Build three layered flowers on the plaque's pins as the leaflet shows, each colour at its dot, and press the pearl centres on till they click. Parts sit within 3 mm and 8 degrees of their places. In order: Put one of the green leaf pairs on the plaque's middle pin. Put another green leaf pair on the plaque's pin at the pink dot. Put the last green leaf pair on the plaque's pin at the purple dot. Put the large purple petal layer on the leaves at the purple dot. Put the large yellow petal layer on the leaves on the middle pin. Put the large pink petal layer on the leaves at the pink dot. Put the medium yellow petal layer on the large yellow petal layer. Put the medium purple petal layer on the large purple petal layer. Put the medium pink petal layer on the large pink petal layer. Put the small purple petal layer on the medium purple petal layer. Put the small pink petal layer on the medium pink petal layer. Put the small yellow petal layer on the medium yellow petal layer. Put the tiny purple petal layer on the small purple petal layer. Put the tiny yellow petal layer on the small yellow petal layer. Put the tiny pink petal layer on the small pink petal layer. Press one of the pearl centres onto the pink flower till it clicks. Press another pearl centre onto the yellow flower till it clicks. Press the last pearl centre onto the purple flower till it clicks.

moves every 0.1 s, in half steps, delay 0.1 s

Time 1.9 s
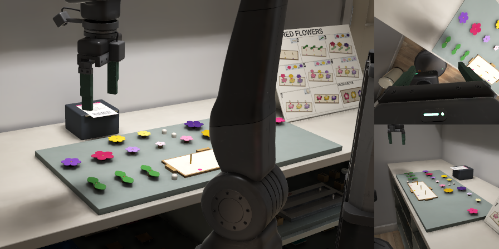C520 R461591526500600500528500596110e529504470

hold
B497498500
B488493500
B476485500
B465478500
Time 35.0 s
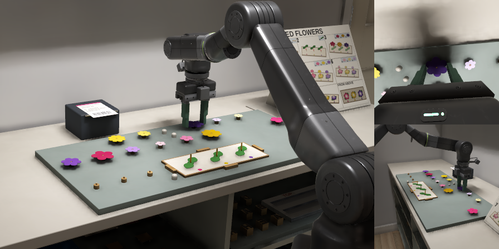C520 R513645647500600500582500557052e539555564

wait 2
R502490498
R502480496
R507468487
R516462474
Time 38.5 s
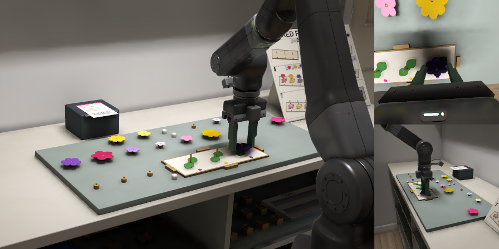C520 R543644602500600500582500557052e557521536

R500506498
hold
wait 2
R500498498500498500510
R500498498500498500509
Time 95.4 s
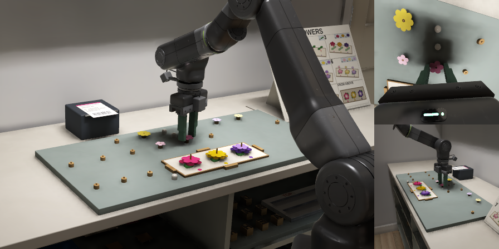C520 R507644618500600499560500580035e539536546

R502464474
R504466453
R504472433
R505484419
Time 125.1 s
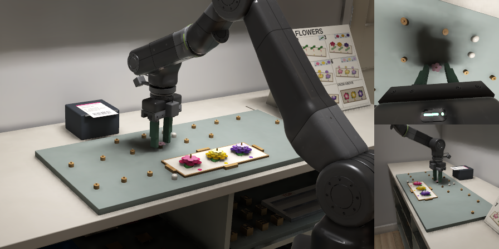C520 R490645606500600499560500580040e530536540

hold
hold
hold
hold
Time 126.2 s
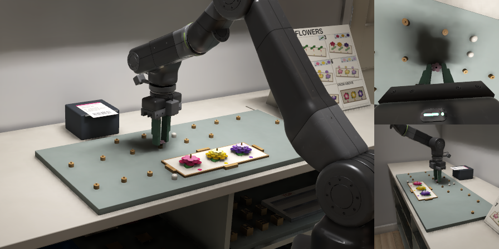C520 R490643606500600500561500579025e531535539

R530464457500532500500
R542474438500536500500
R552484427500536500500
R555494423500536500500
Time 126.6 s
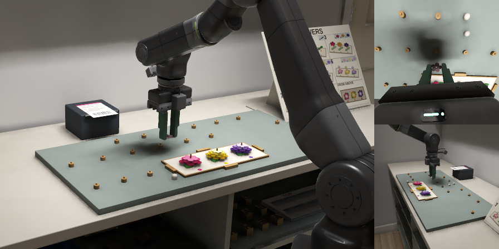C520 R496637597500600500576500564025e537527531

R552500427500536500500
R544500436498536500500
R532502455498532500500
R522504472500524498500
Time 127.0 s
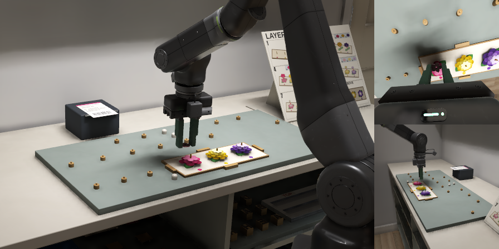C520 R507637582499600500591500541025e545519522

R511504485500514498500
R503502492500506500500
hold
hold
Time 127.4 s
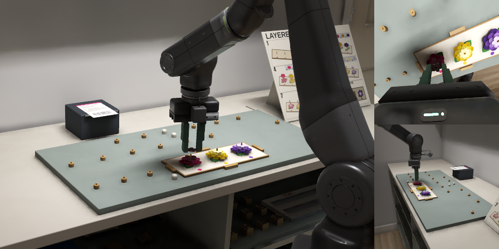C520 R510638578500600500596500529025e547517520

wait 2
R502504500
R502508500500498500500
R502510498
R502512498
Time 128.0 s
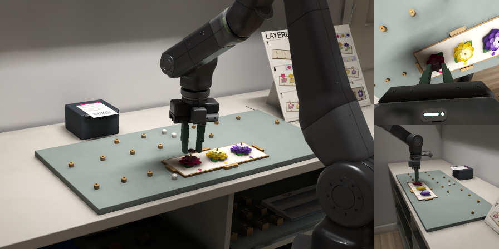C520 R510639578500600500595500530025e546518520

R500512498
R500510498
R502506498
R502504498
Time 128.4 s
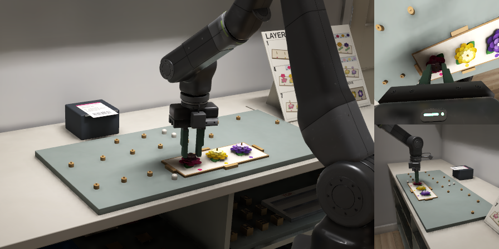C520 R510641578500600500595500530025e545519521

hold
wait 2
R502498498500500500509
hold
hold
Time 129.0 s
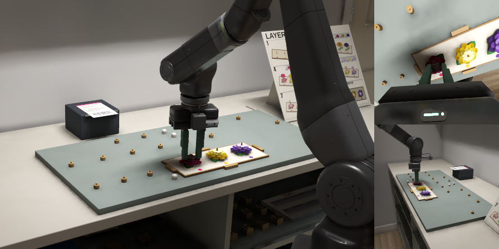C520 R510642578500600500595500530025e545519522

hold
hold
hold
R500492498
R500480498
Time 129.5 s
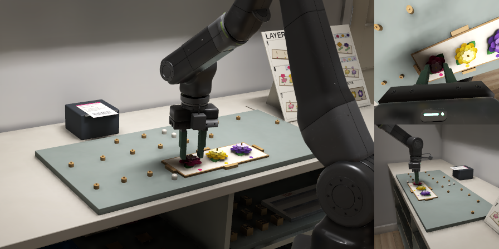C520 R510642578500600500595500530034e545519522

R499472494500506500500
R497472488500516500500
R490480477500524500492
R482492461500530500500
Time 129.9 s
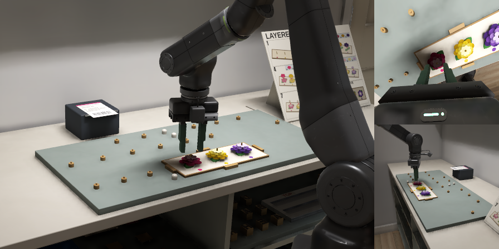C520 R509637577500600500597500522034e547517519

R477498450500532500500
R475498444500532500500
R475500444500534500500
R477504450500534500500
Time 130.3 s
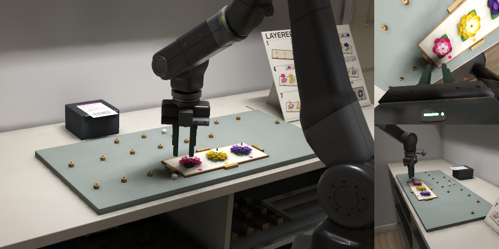C520 R504636566500600500600500498026e546515513

R482508461500530502500
R489510473500526502500
R493510485500520500500
R497510494
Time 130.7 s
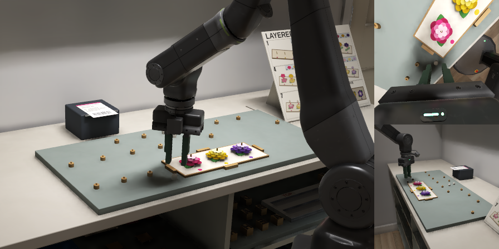C520 R500638559500600500597500477026e545515509

R500506498
hold
hold
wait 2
R502498498500502500500
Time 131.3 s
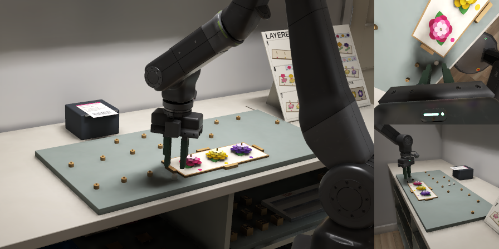C520 R500640558500600500597500474026e544515510

hold
hold
R502516500
R502532500
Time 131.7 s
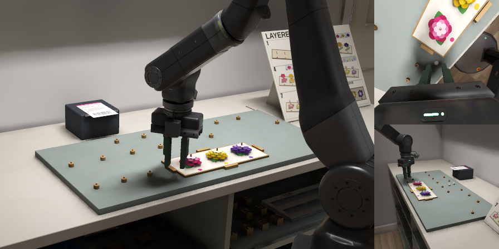C520 R500640558500600500596500474026e544515510

R500532500
R500522498
R502514498
hold
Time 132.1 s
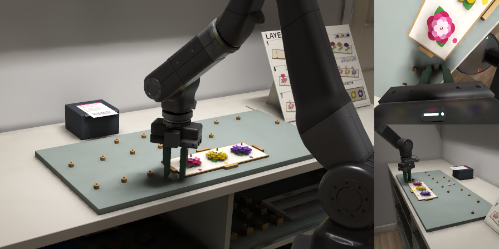C520 R500646558500600500596500474026e540518512

R500502500
R500500500500500502474
hold
hold
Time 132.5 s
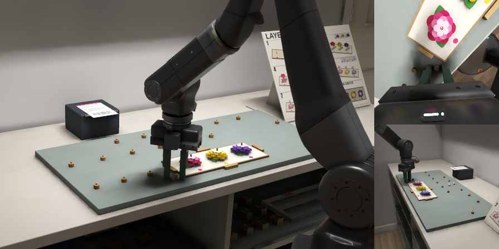C520 R500647558500600500596500474026e539518513

hold
hold
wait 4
R502490498
R502480500500498500500
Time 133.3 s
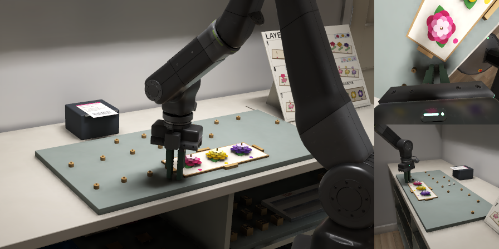C520 R500647558500600500596500474013e540518513

R507470509500492500500
R512462521500488500500
R522460542500484500500
R532464559500480498500
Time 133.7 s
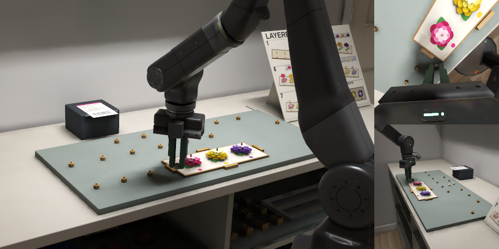C520 R502640562499600500598501480013e543516512

R534478565500480498500
R532492559500480500500
R522502544502482500500
R515504527502486500500
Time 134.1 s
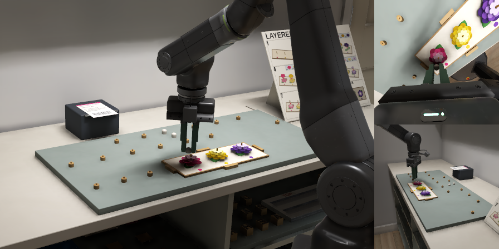C520 R508636576500600499600500495013e547516517

R507502511500492500500
R502500504500496500500
R502500500
hold
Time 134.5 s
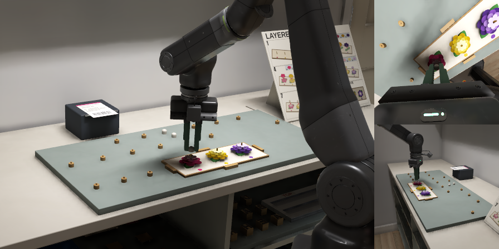C520 R509637578500600500600500501013e547517520

hold
hold
R500502498
R500508498
R502510498
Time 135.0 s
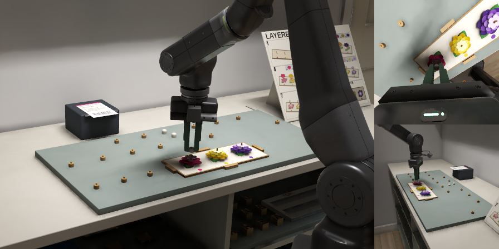C520 R509638578500600500600500501013e546517520

R502510498
R502508498
R500508498
hold
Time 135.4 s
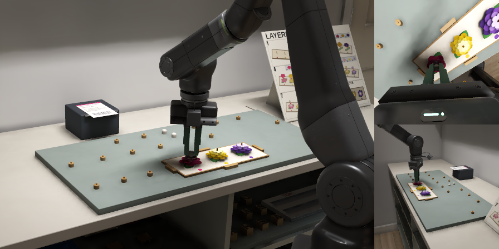C520 R510640578500600500600500501013e545518521

hold
R502506498
R502512498
R502516498
R502518498
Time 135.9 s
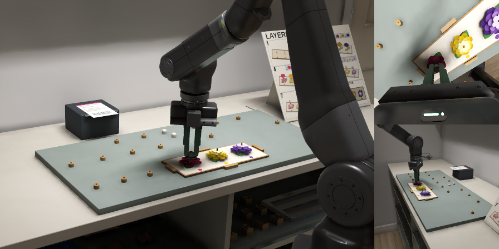C520 R509640578500600500600500501013e545518521

R502520498
R502518498
R502512498
R502508498
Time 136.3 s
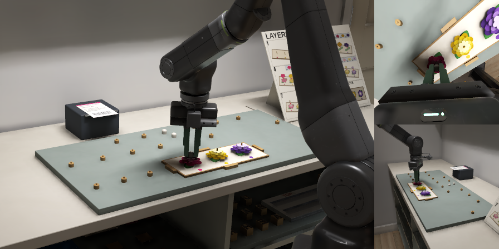C520 R509641578500600500600500501013e545518521

R502506498
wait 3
R502500498
R502496498
R502494498
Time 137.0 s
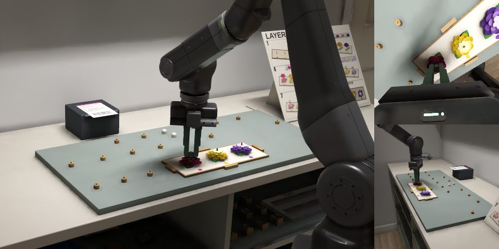C520 R509641578500600500600500501013e545518521

hold
hold
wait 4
R500500498
R500502498500500500513
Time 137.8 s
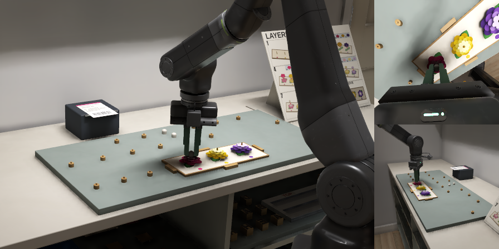C520 R510640578500600500600500501013e545518521

hold
hold
R502498498
R502496498
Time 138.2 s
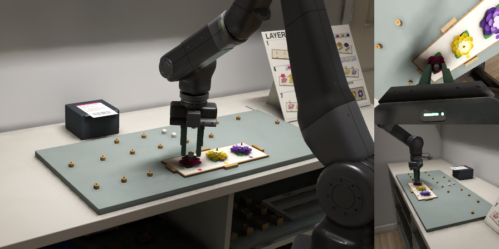C520 R509640578500600500600500501026e545518521

R502486498
R500476500
R497478510
R494488525
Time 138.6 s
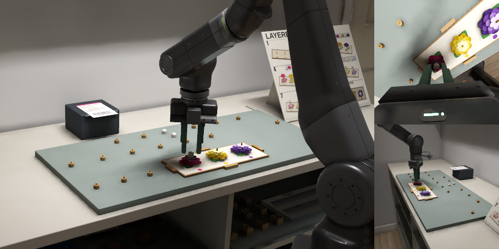C520 R509638578500600500600500501026e546518520

R486496547
R478498568
R472500585
R470500593
